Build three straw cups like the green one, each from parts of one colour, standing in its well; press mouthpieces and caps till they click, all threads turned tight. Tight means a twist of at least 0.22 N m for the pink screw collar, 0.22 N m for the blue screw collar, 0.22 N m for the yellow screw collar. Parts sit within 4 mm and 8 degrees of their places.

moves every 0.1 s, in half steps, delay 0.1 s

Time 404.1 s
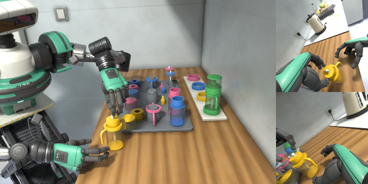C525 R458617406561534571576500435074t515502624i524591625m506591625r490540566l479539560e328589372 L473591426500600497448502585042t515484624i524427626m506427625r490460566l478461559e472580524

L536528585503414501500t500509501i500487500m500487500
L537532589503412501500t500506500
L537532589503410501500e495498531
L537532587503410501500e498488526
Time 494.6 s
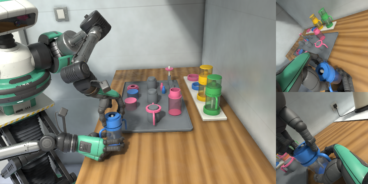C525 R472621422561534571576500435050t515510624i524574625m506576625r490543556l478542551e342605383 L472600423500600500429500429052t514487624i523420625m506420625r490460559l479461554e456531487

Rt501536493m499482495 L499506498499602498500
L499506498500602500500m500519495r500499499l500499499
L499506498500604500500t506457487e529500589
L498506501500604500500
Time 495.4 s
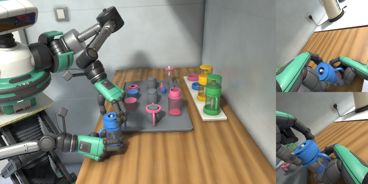C525 R471621422561534571576500435050t515510624i524574625m506576625r490543556l478542551e342605383 L472600423500600501425500567052t515487624i523419625m506420625r490458556l478458551e467531521

L498504501498588501500e513538540
L498504501498586501500e515548527
Rt503538491i498484496m499481494 L498504501498586501500e523574512
Rt503537491 L501506502500588500500e522586491
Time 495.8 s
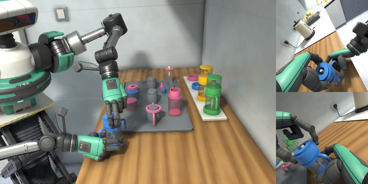C525 R471621422561534571576500435050t515510624i524574625m507576625r490543556l478542551e341605383 L471600423500600500482500598052t515487624i523419625m506420625r490458556l478458551e470540530

Rt503536492i499485497m499482495 L501506502500596500500
Rt503535493 L499506503500602500500
Ri499486497m499483495 L497506503500602500500
Rt502534493i498486497 L497506503501604502500t503458487i499522496r500499499
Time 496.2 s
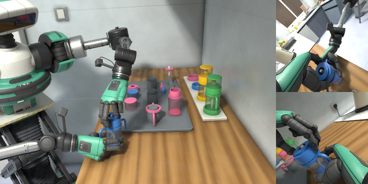C525 R471621422561534571576500435050t515510624i524574625m507576625r490543556l478542551e342605383 L471600423501600500549499587052t515487624i523419625m506420625r490458556l478458551e474553525

Rt502533493i498487497 L499506503501604502500e491514406
L499508503501604502500
L499508503502604499500e472496395
Rt503535493i498486497 L499508503502596499500t506459488m499519495e468492401
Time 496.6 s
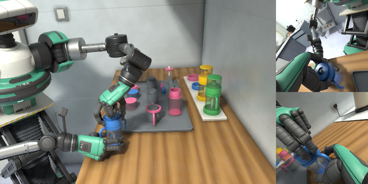C525 R472621422561534571576500435050t515510624i524574625m506576625r490543556l478542551e342605383 L471600423500600499595500530052t513487624i524419625m506420625r490457556l478458551e472557506

Rt503536492 L499508503502580499500e468496422
L499508503502556499500t505460489i498521497m500518496
L499508504502530499500t501459488
Rt502538491i499485496m499482495 Lt498457487i499522496
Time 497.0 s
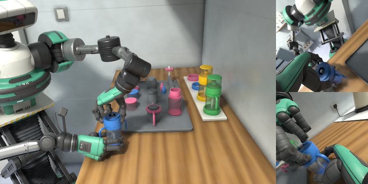C525 R471621422562534571576500435050t516509624i524574625m506575625r490543556l478542551e342605383 L471600423500600499597500474052t520488625i523419625m505422625r490457556l478458551e466556490

Lt496457487
hold
Rt500522498i499492499m500491498 L501506502502498499500
Rt500502500i500499500m500499500 L501502504502486499500t495457487
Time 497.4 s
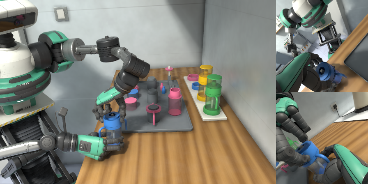C525 R472621422562534571575499434050t516509624i524573625m506574625r490543556l478542551e341606384 L471600423500600499596500470052t520488624i522419625m505422625r490457556l478458551e466556489

Rt500499500i500501500m500501500 L501500504501484502500t497475496i500513499m501509498
Ri500502500m500502500 L501500504501492502500t502498500i500501500m500502500
Rt499500500i500502500m500502500 Lt505501500i499499500m499501500
Rt499500500i500503500m500503500 Lt504501500i499499500m499500500
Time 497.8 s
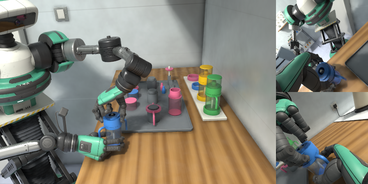C525 R472621422561534571576500435054t517506625i524574625m506576625r490543556l478542551e342605383 L471600424499600500598501479054t516488625i523419626m505420625r490457556l478458551e467556491

Rt499498499i500508500m500507500r500499502l500499503 Lt502500500i500499500
Rt499501499i500508500r500498506 L500502500t501501500i500498500m500498500
Rt499500500i500508500m500507500r500499505l501498506 Lt499506500i500494500m501494500r500501502l500501501
Rl501499505 L500500500t497504500i501495500m502493500r500502506l501502505
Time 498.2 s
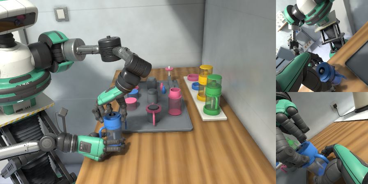C525 R472621422561534571576500435062t516504624i524582625m506582625r490542559l478541553e342605383 L471600424500600500598500479058t520491624i523417625m504419625r490457556l478458551e467556491

R494498494t500497500i500506500m500506500r500500502l500500505 Li501495500m502494500r500501504l500501504
R482496478t500497500i500506500m500506500r500500502l500500504 Lt497500500i501498500m501498500r500502504l501502504
R472494467t500498500r500500502l500500504 L500484500t498499500i500501500r500501505l501502503
R467492462r500500502l501499503 L500452500l501501503
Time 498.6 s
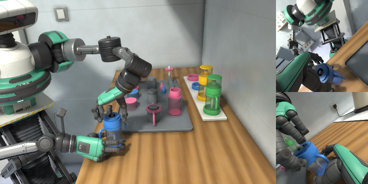C525 R470621420561534571576500435071t515503624i524589625m506589625r490541563l478540559e340603381 L471600424500600500598500479069t517495625i524410626m506412625r490459561l478460555e467556491

R465492463l500499500 L503434510499488498500t499495500i500504500m500505500r500500504l500500503
R464492461r500499501l500500499 L514444529499462498500t499490500i500508500m500510500e521470558
R467490462r500499501 L527468550500436500500t500489500i500511500m500512500
R470494466 L534494565501418502500t500489500i500512500m500512500
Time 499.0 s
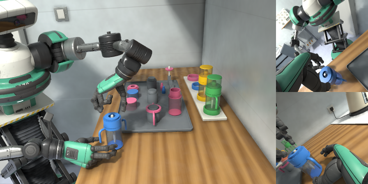C525 R463619411561534571576500435074t515502624i524591625m506591625r490541565l478539561e332597376 L473589426501600500600499491059t515490625i523415626m506417625r490460566l479461559e468551496

R479494475 L535508571501410502500t500490500i500512500m500512500
R489496487 L535512571499408503500t500491500i500511500m500505500e508506649
L535512571498408501500t500497500i500506500m500505500
L536512572500408500500t500496500i500503500
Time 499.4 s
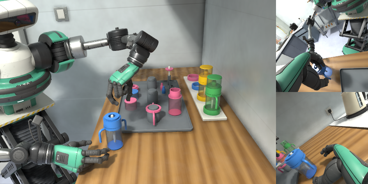C525 R458618406561534571576500435074t515502624i524591625m506591625r490540566l478539560e327592373 L480590440500600500585500553031t515477625i523431626m506431625r490460566l478461559e474552526

L536512572500408500500t501492498i500505499m500505499r500500499
L535514571499408503500t500499500i500501500m500501500r500499500
L535514571499408503500t499500500
L535514571500408500500t499502500i500498500
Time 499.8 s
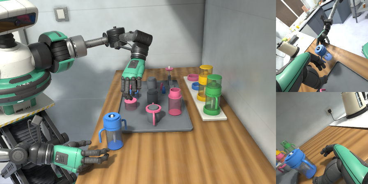C525 R458618406561534571576500435074t515502624i524591625m506591625r490540566l478539560e327591373 L488593455500600500532500595020t516471624i523436625m506435625r490460566l479461559e467556554

L534512571500406500500m500499500
L534512571501406502500
L535512571501408502500
L537514570502408499500t500500501
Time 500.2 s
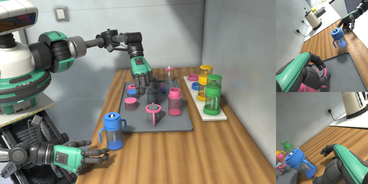C525 R458618406561534571576500435074t515502624i524591625m506591625r490540566l478539560e327591373 L495596471500600499464500593024t515473624i523434625m506434625r490459566l479461559e456561571

L537514570502406499500
L535514571500406500500
L535514571501406502500e493506504
L537514570501406502500e504504494
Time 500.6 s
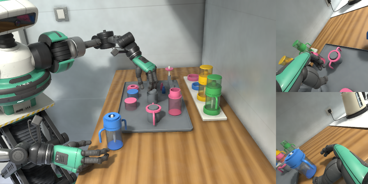C525 R458618406561534571576500435074t515502624i524591625m506591625r490540566l478539560e327591373 L503599486500600499413501549024t515473625i523434625m506434625r490459566l479461559e450563577

L537514570503406501500
L537514570503408501500
L535514571503408501500
L535516571503406501500
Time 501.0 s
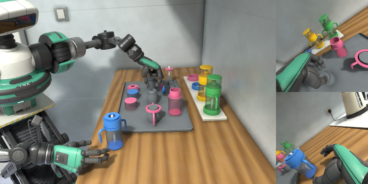C525 R458618406561534571576500435074t515502624i524591625m506591625r490540566l478539560e327592373 L511602501500600499402500483024t515473625i523434625m506434625r490459566l479461559e452563576

L537516568503406501500
L537516568501406504500e533488464
L535514569501406504500e529486467
L533514569501408502500e529488465
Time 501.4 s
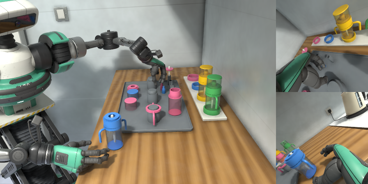C525 R458618406561534571576500435074t515502624i524591625m506591625r490540566l478539560e327592373 L519605516500600499435499424024t515473625i523434625m506434625r490459566l479461559e457562570

L528520560503420501500e526494469
L522526541503444501500
L514526523502468499500
hold
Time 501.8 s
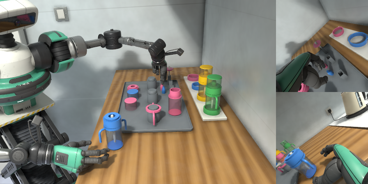C525 R458618406561534571576500435074t515502624i524591625m506591625r490540566l478539560e327592373 L525610529500600500487500401024t515473625i523434625m506434625r490459566l479461559e462560564

L499502503500498500500
hold
hold
L497516497
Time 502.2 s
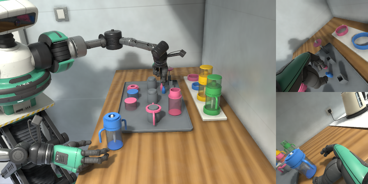C525 R458618406561534571576500435074t515502624i524591625m506591625r490540566l478539560e327591373 L525611530500600500493500400024t515473625i523434625m506434625r490459566l479461559e462561563

L497532497
L497540497
L497536499t500496500i500502500m500503500
L500520500t500494500i500504500m500505500
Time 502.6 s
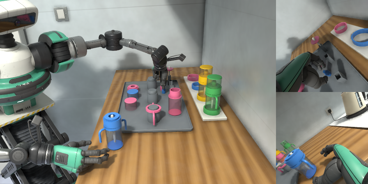C525 R458618406561534571576500435074t515502624i524591625m506591625r490540566l478539560e327591373 L525617529500600500493500400024t515473625i523434625m506434625r490459566l479461559e463561563

L500506500t500494500i500504500m500505500
Lt500494500i500504500m500505500
Lt500494500i500505500m500505500
Lt500499499i500499500m500505500
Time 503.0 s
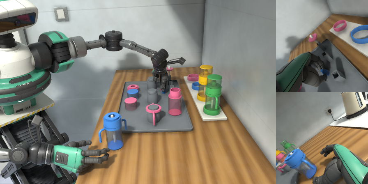C525 R458618406561534571576500435074t515502624i524591625m506591625r490540566l478539560e327591373 L525620529500600500493500400014t515467625i524437625m506439625r490459566l479461559e463562562

Lt501494498i500502499m500502499
Lt502486495i499505498m500504497r500500498l500499498
Lt502483495i499507498m500505497r500500497l501500497
Lt501485495r500500497l501499497
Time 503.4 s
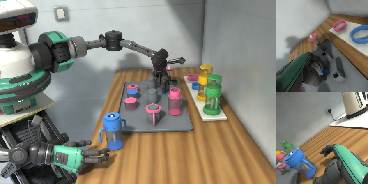C525 R458618406561534571576500435074t515502624i524591625m506591625r490540566l478539560e327591373 L525620529500600500493500400012t515466625i524438625m506441625r490459566l478461559e463562563

L500494500i499508498r500500497l501499498
L497468499m500506497r500500497l501500498
L496440495r500500497l500500498
L491436486500506500500e501482502
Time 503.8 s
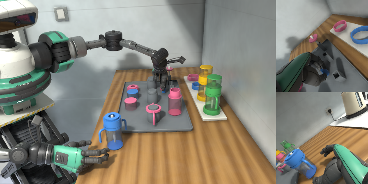C525 R458618406561534571576500435074t515502624i524591625m506591625r490540566l478539560e327591373 L525617529500600500493500400010t514465624i524438626m507440625r490459562l479460556e462562563

Re500500500 L488446475500514500500t502486495i498508497m499507497r500500497l500500498e499468498
Re500502500 L486452469500518500500t502485495i498509497m499508497l500499498e499462498
L477458455500530500500r500499497l500499498e494476502
L466466433500548500500t503484495e496486501
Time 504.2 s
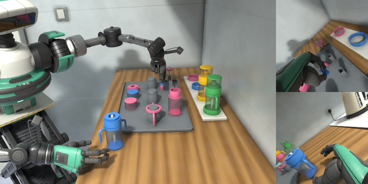C525 R458618406561534571576500435074t515502624i524591625m506591625r490540566l478539560e327592373 L522605525500600500484500401010t514465624i524438625m506441625r490460559l479460553e462556563

L459474419500558500500l500499499
L455478412500560500500t503483494r499499499l500499499
L453480408500560500500t503482494i498510497m500508496
L453482408500560500500t503481493r500499499
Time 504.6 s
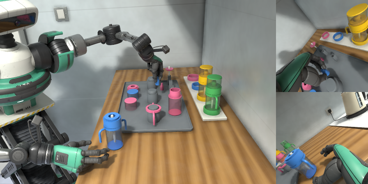C525 R458618406561534571576500435074t515502624i524591625m506591625r490540566l478539560e327592373 L514599508500600500447500415010t515465624i524438625m506441625r490458557l478458551e462553562

L453482408500560500500r500499499e507478483
L453482408498560501500e507472477
L453480408498560501500
L453482408498560501500
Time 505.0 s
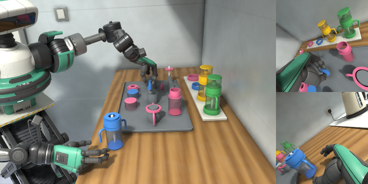C525 R458618406561534571576500435074t515502624i524591625m506591625r490540566l478539560e327591373 L504595488501600500416501446010t515464624i524438626m507441625r490457556l478458551e464549558

L453482408500560500500
L454482410500560500500
L453482408499560503500e507474468
L453482408499560503500e506474467
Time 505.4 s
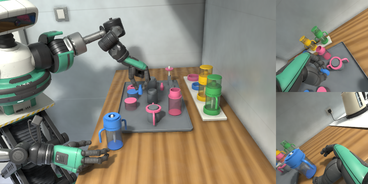C525 R458618406561534571576500435074t515502624i524591625m506591625r490540566l478539560e327592373 L494592469501600501401501489010t515464624i524438626m507441625r490457556l478458551e466544551

L453480408498560501500e507480464
L455480407498562501500e506480460
L455482407498560501500e505480458
L455480407498560501500e507486456
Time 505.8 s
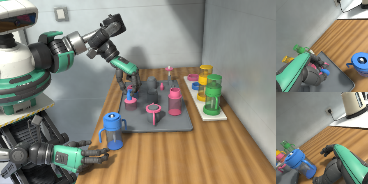C525 R458618406561534571576500435074t515502624i524591625m506591625r490540566l478539560e327592373 L484588449500600501406500534010t515464624i524438626m507441625r490457556l478458551e467539542

L456480409496560501500e504486454
L457482413496558501500
L466498433498544501500
L480516456498526501500
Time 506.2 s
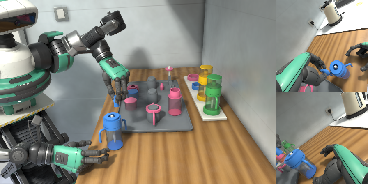C525 R458618406561534571576500435074t515502624i524591625m506591625r490540566l478539560e327592373 L474584429500600501429500571010t515464624i524438626m507441625r490457556l478458551e468535532

L493516479498512501500
L500506494
hold
L501500502498500501500
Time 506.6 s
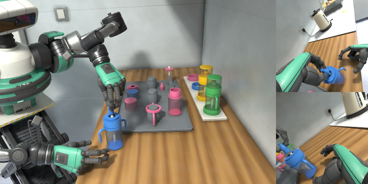C525 R458618406561534571576500435074t515502624i524591625m506591625r490540566l478539560e327592373 L472587423500600501439500579010t515464624i524438626m507441625r490457556l478458551e469536528

hold
Lt503481493i498512496m499509496
L501502502496500501500t504474489i497515494m499513494
L501508504492500501500t504473488
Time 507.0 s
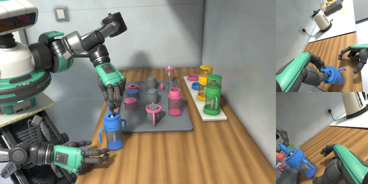C525 R458618406561534571576500435074t515502624i524591625m506591625r490540566l478539560e327592373 L472587424500600500439500579010t515464624i524438625m507441625r490457556l478458551e469536528

L501510504i497515494
L499510504m499513493
L500512500
L500514500
